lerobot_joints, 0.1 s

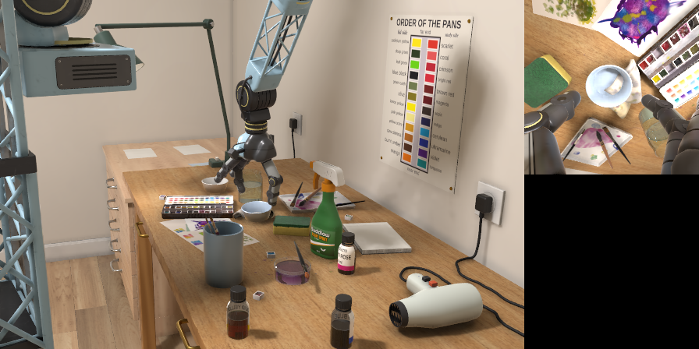R joints 26 70 38 118 78 -30 168, 590 93 82, 7 8 -99, -22 97 7, 94, tips 0 -60 176, 30 124 158, 0 57 178, -30 124 158. Torso joints 699. Base. Camera -241 -1180 566, 53 80 -27, 83 -55 1
{"j1.pos": 26.0, "j2.pos": 70.2, "j3.pos": 37.7, "j4.pos": 117.9, "j5.pos": 78.2, "j6.pos": -30.3, "j7.pos": 167.7, "grip.pos": 62, "thumb_x.pos": 0.0, "thumb_y.pos": -59.9, "thumb_z.pos": 176.0, "index_x.pos": 30.3, "index_y.pos": 123.8, "index_z.pos": 157.7, "middle_x.pos": 0.0, "middle_y.pos": 57.3, "middle_z.pos": 178.2, "ring_x.pos": -30.3, "ring_y.pos": 123.9, "ring_z.pos": 157.7, "t1.pos": 699.1, "forward.pos": 0.0, "left.pos": 0.0, "turn_left.pos": 0.0}

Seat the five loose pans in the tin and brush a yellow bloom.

{"j1.pos": 26.2, "j2.pos": 69.9, "j3.pos": 37.7, "j4.pos": 118.0, "j5.pos": 78.8, "j6.pos": -30.2, "j7.pos": 166.9, "grip.pos": 61, "thumb_x.pos": 0.0, "thumb_y.pos": -58.3, "thumb_z.pos": 176.1, "index_x.pos": 30.3, "index_y.pos": 124.5, "index_z.pos": 157.0, "middle_x.pos": 0.0, "middle_y.pos": 56.0, "middle_z.pos": 178.2, "ring_x.pos": -30.3, "ring_y.pos": 124.3, "ring_z.pos": 157.2, "t1.pos": 699.3, "forward.pos": 0.2, "left.pos": 0.0, "turn_left.pos": 0.0}
